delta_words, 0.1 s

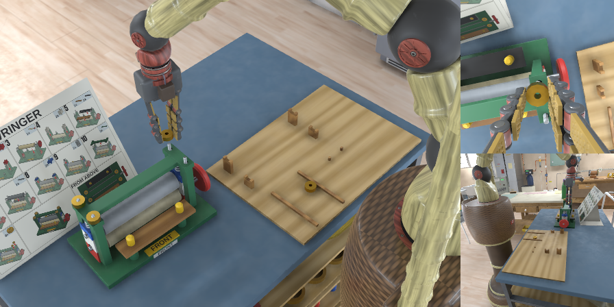R -186 1026 1081, 1 100 -1, 85 0 52, 27. Base. Camera 2110, -3 71 70, 100 4 0

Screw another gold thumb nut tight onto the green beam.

R down 10 tipaway 0 close 8 B500500500
